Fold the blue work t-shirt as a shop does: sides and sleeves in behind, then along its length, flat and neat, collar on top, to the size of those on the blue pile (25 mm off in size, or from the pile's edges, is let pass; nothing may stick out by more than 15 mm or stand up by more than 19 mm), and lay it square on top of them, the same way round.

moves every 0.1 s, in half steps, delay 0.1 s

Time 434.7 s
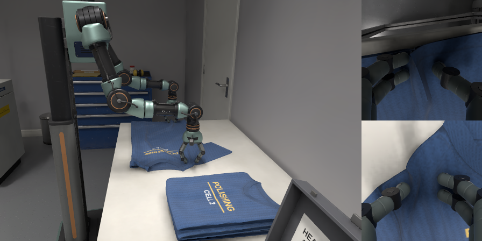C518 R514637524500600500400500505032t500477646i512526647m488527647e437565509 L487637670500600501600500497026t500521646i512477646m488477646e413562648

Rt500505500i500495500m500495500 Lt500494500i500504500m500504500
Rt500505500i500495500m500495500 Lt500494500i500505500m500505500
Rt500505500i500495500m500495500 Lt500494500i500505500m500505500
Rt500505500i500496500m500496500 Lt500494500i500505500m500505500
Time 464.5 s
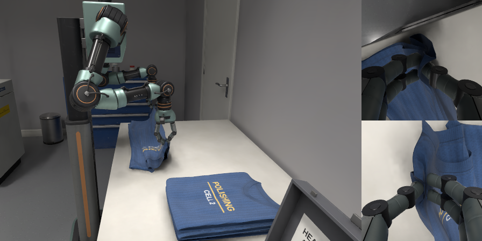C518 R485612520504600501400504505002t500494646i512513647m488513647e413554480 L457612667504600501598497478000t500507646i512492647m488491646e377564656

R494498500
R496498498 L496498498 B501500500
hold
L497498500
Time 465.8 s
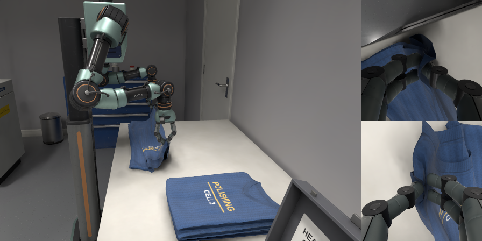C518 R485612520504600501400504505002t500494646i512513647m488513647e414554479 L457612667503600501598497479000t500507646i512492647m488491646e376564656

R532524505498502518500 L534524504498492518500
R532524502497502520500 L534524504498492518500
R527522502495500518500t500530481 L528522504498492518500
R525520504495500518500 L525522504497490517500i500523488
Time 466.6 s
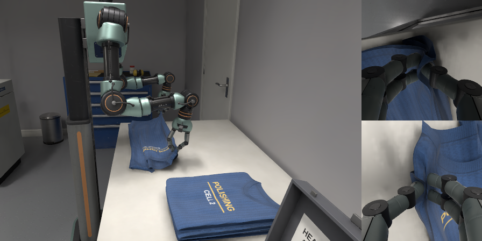C518 R497622522476597497403477507002t500494646i512513647m488513647e434565498 L469622668476597496597523490000t500507646i512492647m488491646e405568650

R521518502495504515500 L523518504500494514500
R521516502497504514500 L521518505501494516500
R520516503497502514500 L520518503499496517500
R520516503497502514500 L518516502498496516500
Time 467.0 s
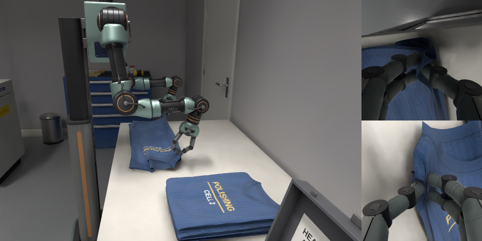C518 R501627522465593495407465510002t500495646i512513647m488514647e443566505 L474627669464593495593535494000t500507646i512492647m488491646e417567650

R518516502497502514500 L518514502500496511500
R517514503497502511500 L517514503500498511500
R516512502498502510500 L517514503500500511500
R516512502498502510500 L516512502501500510500
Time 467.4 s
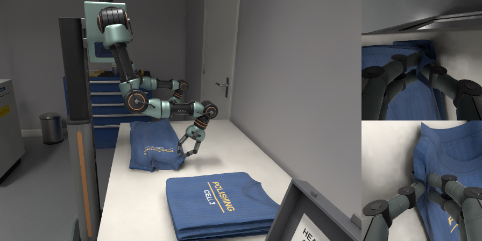C518 R506630523455589493411456512001t500495646i512513647m488514648e453565511 L478630670455589493589545495000t500507646i512492647m488491646e428563651

R516512502497502511500 L516512502500498508500
R514510503497500508500 L514510503498498510500
R507506502498500504500 L507504502
hold
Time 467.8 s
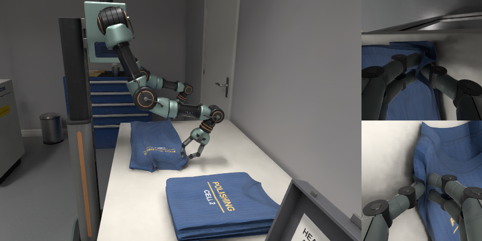C518 R509633524449585492415450514001t500495646i512514647m488514648e462563515 L481633670448585492585552496000t500506645i512492647m488491647e438558652

hold
hold
hold
R500498500
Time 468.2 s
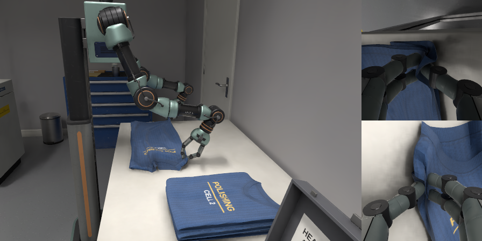C518 R509633524449585492415450514001t500495646i512514647m488514648e462563515 L481633670448585492586551496000t500506645i512492647m488491646e439558652

L501500501
hold
hold
hold
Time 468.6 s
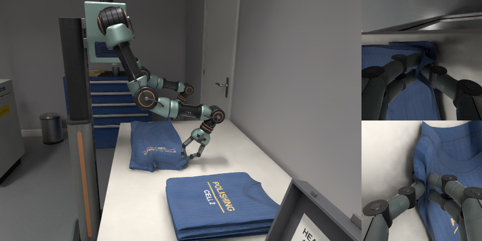C518 R509633524449585492415450514001t500495646i512514647m488514648e463563515 L482633670448585492586551496000t500506645i512492647m488491647e439558652

hold
hold
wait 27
R504498499 L503498500
R510498502 L507498502
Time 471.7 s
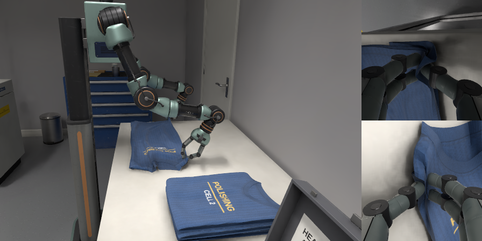C518 R509633524449585492415450514001t500495646i512514647m488514648e463563515 L482633670448585492586551496000t500506645i512492647m488491646e439558652

R513500502 L507498502
R513500502 L507500502
R511498500 L507498502
R513498502 L507498502
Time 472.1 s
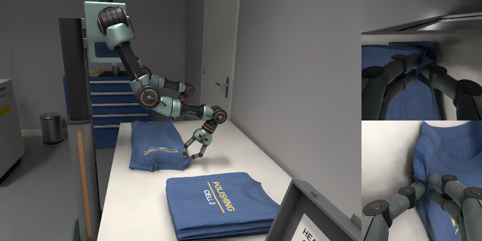C518 R512633524448585492415450514001t500495646i512514647m488514648e466562516 L483634671448585492586551496000t500506645i512492647m488491646e442556653

R511498500 L507498502
R511498500 L507500502
R513500502 L506500500
R511500503 L506498500
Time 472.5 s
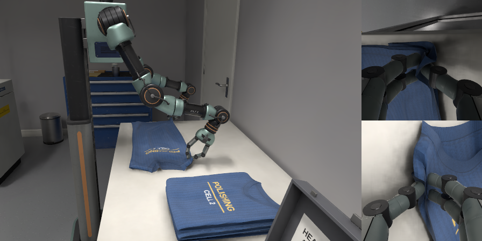C518 R515633524448585492415450514001t500495646i512514647m488514648e470560518 L486634671448585492586552496000t500506645i512492647m488491646e445554654

L503498500
L500498500
hold
hold
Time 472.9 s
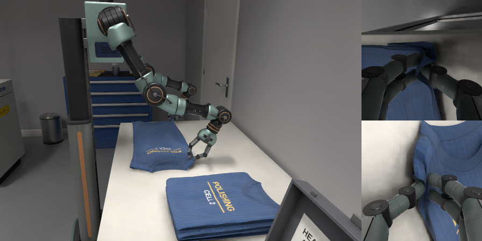C518 R516634525449585492415450514001t500495646i512514647m488514648e471559518 L487634671448585492586551496000t500506645i512492647m488491646e446553654

hold
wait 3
L496496498
hold
L497498500
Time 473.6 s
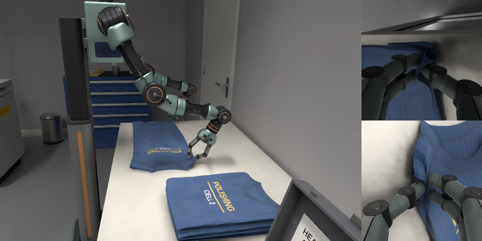C518 R516634525449585492415450514001t500495646i512514647m488514648e471559518 L487634671448585492586551496000t500506645i512492647m488491646e446553654

hold
Rt500524484i500479490m500479489 Lt500476485i500519490m500518491
R499496499t500506494i500493495m500492495 L497496500t500494494i500504496m500504496
R499494499t500484499i500509498m500508498 L497494500t500515499i500487499m500487499
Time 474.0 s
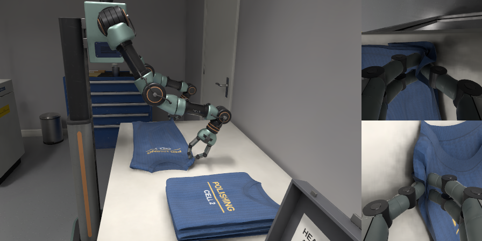C518 R516634525449585492415450514002t500495646i512514647m488514648e471559518 L487634671448585492586551496000t500507645i512492647m488491646e446553654

Rt500476500i500514499m500514499 L497496500501500499500t500522500i500480500m500481500
R499496501t500475501i500516501m500516501 L497496500t500524501i500479501m500479501
R499494501500500497500t500486501i500510501m500510501 Lt500513501i500488501m500489501
Rt500496500i500504500m500503500 L500494500499500499500t500504500i500496500
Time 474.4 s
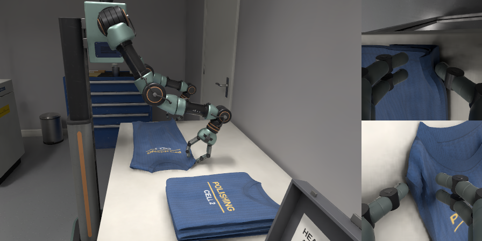C518 R517633525449586492414450514038t500472645i512527646m488527646e471559518 L486633671449586492586551496038t500528645i512473646m488473646e445554653

R499496499
R500496500t500501500i500499500 Lt500499500m500501500
R500496500 L497496500501500499500
R501496501502500496500 L503496500502500496500
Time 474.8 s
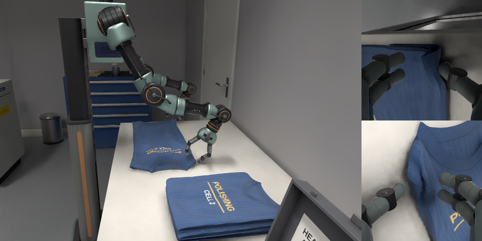C518 R517633525450586492414451514041t500470645i512528646m488528646e470560518 L487633671449586492586550496041t500530645i512472646m488471646e445554654

R507496502502500490500 L506496500502500490500
R513496502502500484500 L513496502502500484500
R518496502502500484500 L518496502502500484500
R525496504502500484500 L525496504502500484500
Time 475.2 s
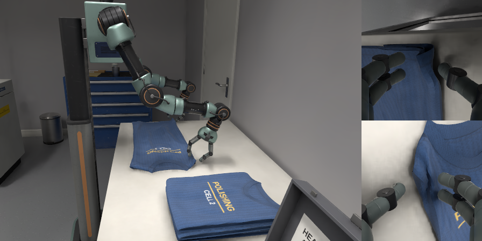C518 R519632525457590493410458513040t500471645i512528646m488528646e468561517 L490632671457590493590543497040t500529645i512472646m488472646e442556653

R530496505502500484500 L528498504502500484500
R528496504502500484500 L527498505502500484500
R523496504502500484500 L521496505502500484500
R516490502502500484500 L514490503502500484500
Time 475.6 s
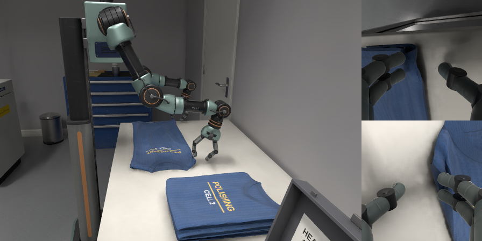C518 R526632526467594495406468513040t500471645i512528646m488528646e468561516 L496632672467594495594533497040t500529645i512472646m488472646e441557653

R508482500503498483500 L510480502503500483500
R506470500503498483500 L507468502503500483500
R504454502503498483500 L504456502503500483500
R503442503503498483500 L503444500502500482500
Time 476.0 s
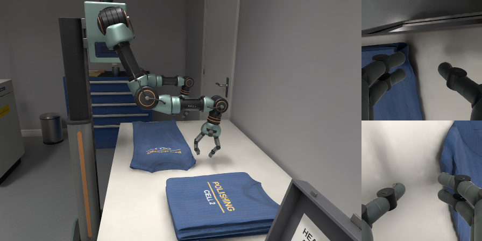C518 R529627526479598496403480511040t500471645i512528646m488528646e464562514 L499627673479598497598521498040t500529645i512472646m488472646e436560652

R500436500503496483500 L500436500502500482500
R499448499503498486500 L499448499502500487500
R499474501 L499474499
hold
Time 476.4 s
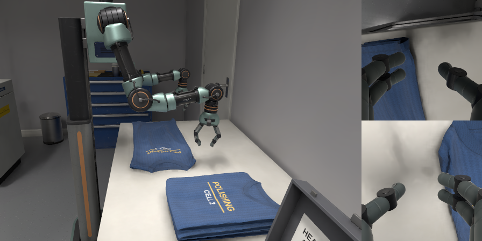C518 R529616527491600499401491509040t500471645i512528646m488528646e458564509 L499616673490600499600509498040t500529645i512472646m488472646e429563651

hold
hold
hold
hold
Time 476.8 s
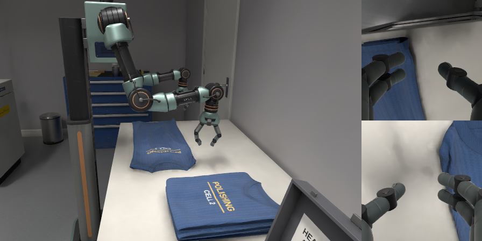C518 R530616527490600499401490509040t500471645i512528646m488528646e458564509 L500616673490599499599510498040t500529645i512472646m488472646e429563651

R494496497
hold
hold
hold
B497500500
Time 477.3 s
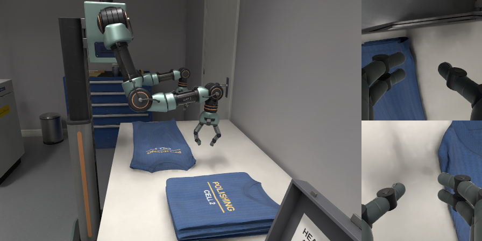C518 R529616526490600499401490509040t500471645i512528646m488528646e458564508 L500616673490599499599510498040t500529645i512472646m488472646e429563651

B489501500
B478503500
B466504500
B456505500
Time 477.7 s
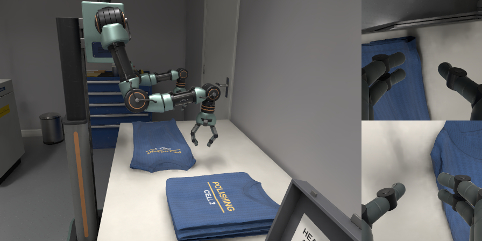C518 R524616526490599499401490509040t500471645i512528646m488528646e453564507 L494616672490599499599510498040t500529645i512472646m488472646e424563651

B446506500
B441507500
B438507500
B437507500
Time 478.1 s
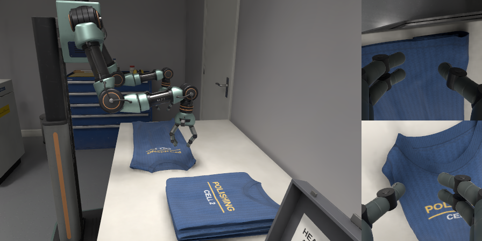C518 R495615521490600499401491509040t500471645i512528646m488528646e424564503 L466616668490600499599510498040t500529645i512472646m488472646e395563646

B436507500
B441507500
B445506500
R501500501 B452505500
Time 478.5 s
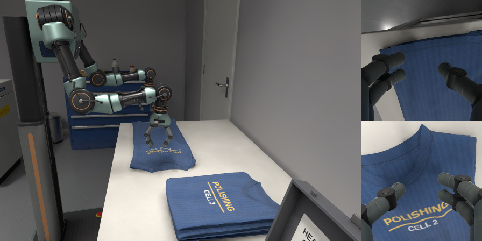C518 R472615518490600499401490509040t500471645i512528646m488528646e404564500 L443616664490599499599510498040t500529645i512472646m488472646e375563643

B462504500
B472504500
B484502500
hold
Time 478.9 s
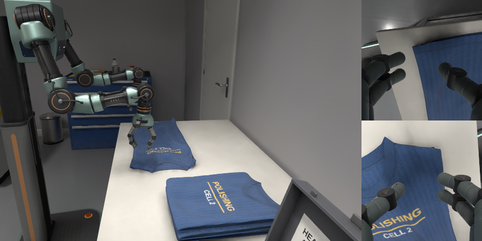C518 R457615515491600499401491509040t500471645i512528646m488528646e387564497 L427616662490600499600510498040t500529645i512472646m488472646e358563640

hold
hold
hold
hold
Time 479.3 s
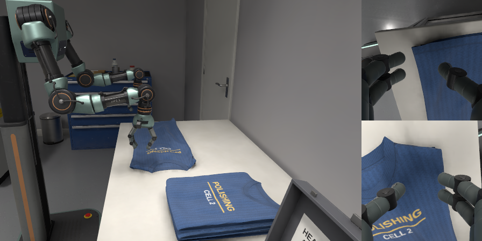C518 R458616515490599499401490509040t500471645i512528646m488528646e386564497 L428616662490599499599510498040t500529645i512472646m488472646e357563640

hold
hold
hold
hold
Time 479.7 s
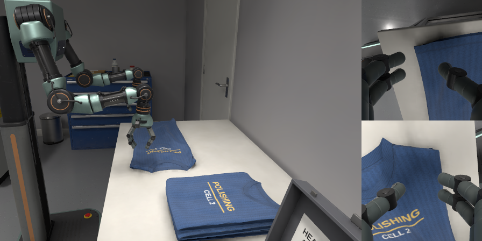C518 R457616515490600499401490509040t500471645i512528646m488528646e385564497 L427616661490599499599510498040t500529645i512472646m488472646e357563640

hold
B500501499
B499505496
B499511491
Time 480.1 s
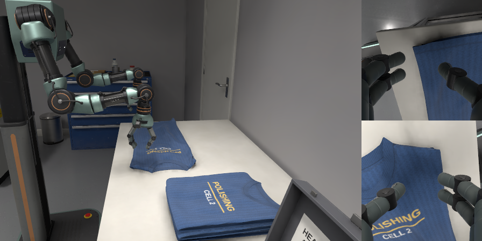C518 R457616515490600499401490509040t500471645i512528646m488528646e385564497 L428616661490599499599510498040t500529645i512472646m488472646e357563640

B498518485
B498525479
B497531474
B497536470
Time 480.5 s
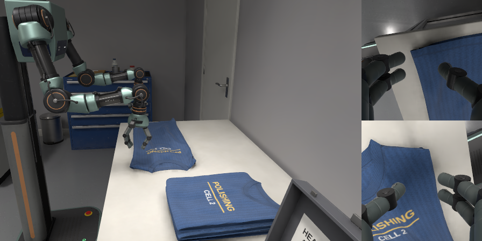C518 R451616516490600499402490514040t500471645i512528646m488528646e380564501 L429616664490599499599510493040t500529645i512472646m488472646e357563646

B496542465
B496548460
B496552456
B496557452
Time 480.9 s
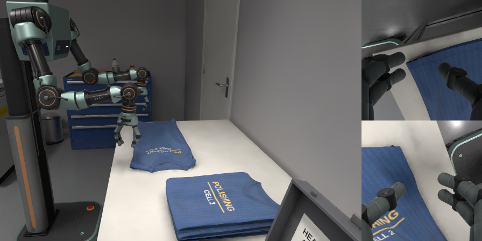C518 R439616521490600501404490525040t500471645i512528646m488528646e367564513 L434616670490599501598510481040t500529645i512472646m488472646e360563659

B496559450
B496563447
B496567444
B496568443
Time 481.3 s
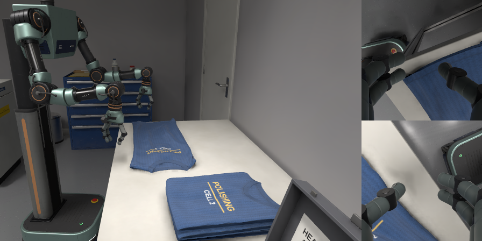C518 R422616530490600502409490540040t500471645i512528646m488528646e351564533 L441616678490599502594510466040t500529645i512472646m488472646e366563678

B496571440
B496571440
B496574438
B496573439
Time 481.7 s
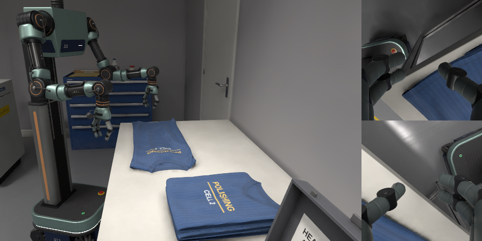C518 R405616543491600504418490556040t500471645i512528646m488528646e336564558 L451616685491599504586510450040t500529645i512472646m488472646e377563698

B496570441
B495571441
B495568443
B496565445
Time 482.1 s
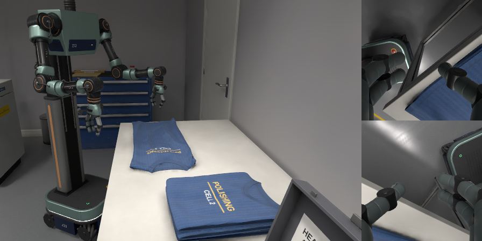C518 R392616560492600505429490570040t500471645i512528646m488528646e326564587 L462616691491599505575510435040t500529645i512472646m488472646e392563718

B496562447
B496559450
B496555453
B497551457
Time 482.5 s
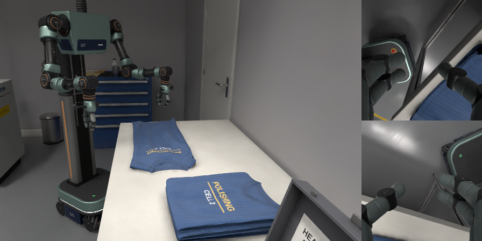C518 R382616575493600506441490580040t500471645i512528646m488528646e321564613 L472616694492599507564510424040t500529645i512472646m488472646e407563731

B497545462
B496540467
B496534472
B497528476
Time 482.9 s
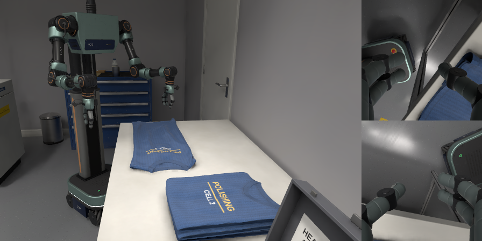C518 R377616587493600507451490586040t500471645i512528646m488528646e320564633 L480616695493599507555510417040t500529645i512472646m488472646e420563740

B498521482
B499515488
B500508493
B500504496
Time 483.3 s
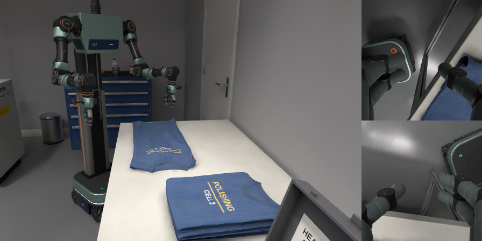C518 R375615593494600507455491589040t500471645i512528646m488528646e321564643 L483616696493599508551510415040t500529645i512472646m488472646e427563744

B502507493
B507515485
B511524475
B515533467
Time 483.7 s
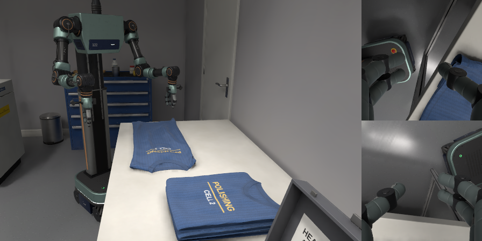C518 R373616593494600508458490590040t500471645i512528646m488528646e322564646 L485615692494600508548510413040t500529645i512472646m488472646e431563743

B518540460
B522546453
B525552447
B527556442
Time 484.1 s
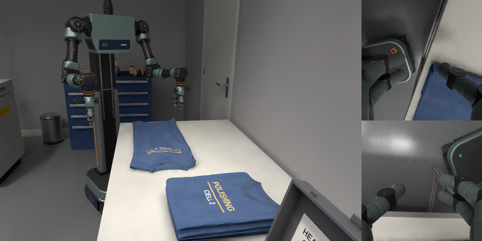C518 R376616599495600509472490596040t500471645i512528646m488528646e333564659 L501616680495599509534510407040t500529645i512472646m488472646e456563738

B529559439
B529560438
B530561436
B529559439
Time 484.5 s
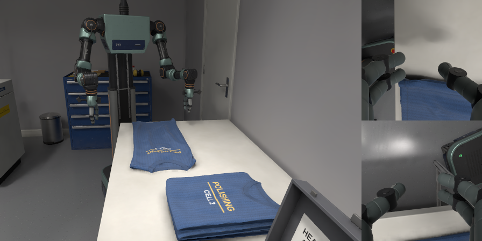C518 R378616605497600509489490599040t500471645i512528646m488528646e344564670 L515616664497599510518510402040t500529645i512472646m488472646e476563730

B528558440
B526553444
B524550448
B520543456
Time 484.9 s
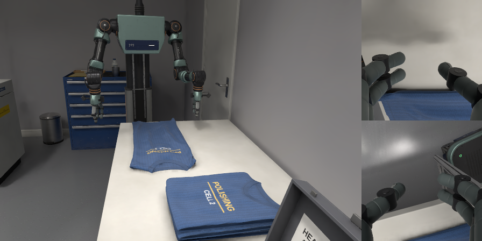C518 R382616611498600510506490599040t500471645i512528646m488528646e359564681 L527616644498599510501510401040t500529645i512472646m488472646e501563716

B517537462
B514529469
B509520478
B505512488
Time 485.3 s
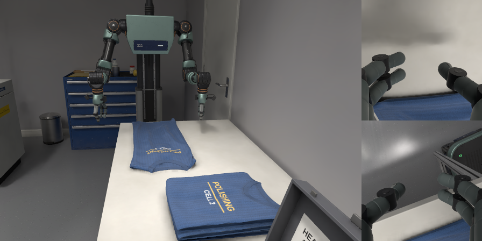C518 R384615614499600510517490598040t500471645i512528646m488528646e370564687 L533616632499599510490510401040t500529645i512472646m488472646e515563705

hold
hold
hold
hold
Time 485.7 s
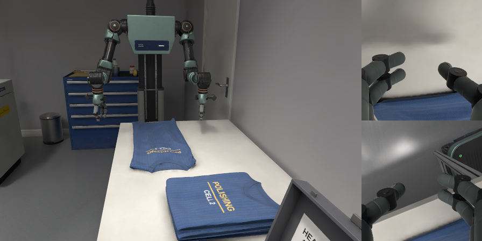C518 R384616614500600510518490598040t500471645i512528646m488528646e372564687 L532616630500599510489510401040t500529645i512472646m488472646e518563703

hold
hold
hold
hold
